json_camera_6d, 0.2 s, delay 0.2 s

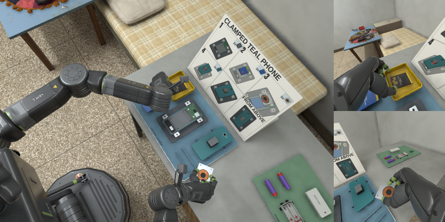R 137 229 893, 23 -26 94, 93 36 -13, 25, tips 15 17 125, 15 69 126, 7 44 66, -10 42 59, -21 41 53. L 17 -110 1050, 39 12 91, 48 82 -31, 32, tips 15 -14 124, 15 -79 125, 7 -44 75, -10 -40 66, -21 -39 59. Base. Camera 1013, 1 -37 -93
{"right": {"position": [0.137, 0.229, 0.893], "rotation": [0.300, -0.896, -0.326, 0.925, 0.357, -0.130], "gripper": 0.025, "thumb": [0.015, 0.017, 0.125], "index": [0.015, 0.069, 0.126], "middle": [0.007, 0.044, 0.066], "ring": [-0.010, 0.042, 0.059], "little": [-0.021, 0.041, 0.053]}, "left": {"position": [0.017, -0.110, 1.050], "rotation": [0.784, -0.564, -0.260, 0.484, 0.817, -0.312], "gripper": 0.032, "thumb": [0.015, -0.014, 0.124], "index": [0.015, -0.079, 0.125], "middle": [0.007, -0.044, 0.075], "ring": [-0.010, -0.040, 0.066], "little": [-0.021, -0.039, 0.059]}, "base": [0.000, 0.000, 0.000]}

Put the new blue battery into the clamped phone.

{"right": {"position": [0.137, 0.229, 0.893], "rotation": [0.300, -0.896, -0.326, 0.925, 0.357, -0.130], "gripper": 0.010, "thumb": [0.015, 0.024, 0.124], "index": [0.016, 0.062, 0.124], "middle": [0.007, 0.044, 0.066], "ring": [-0.010, 0.042, 0.059], "little": [-0.021, 0.041, 0.053]}, "left": {"position": [-0.058, -0.055, 1.045], "rotation": [0.666, -0.642, -0.378, 0.570, 0.766, -0.297], "gripper": 0.032, "thumb": [0.015, -0.015, 0.124], "index": [0.015, -0.079, 0.125], "middle": [0.007, -0.044, 0.075], "ring": [-0.010, -0.040, 0.065], "little": [-0.021, -0.039, 0.059]}, "base": [0.000, 0.000, 0.000]}
